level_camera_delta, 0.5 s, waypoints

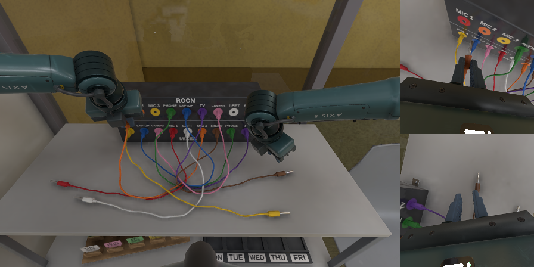R 210 400 369, 43 87 23, 48 0 -88, 23. L -199 324 416, -10 87 48, 98 0 19, 13. Base. Head 0 41. Camera 1282, 0 66 75, 100 0 0

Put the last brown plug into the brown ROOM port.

R524544488500532500500 L508516524500522500487 B500500500
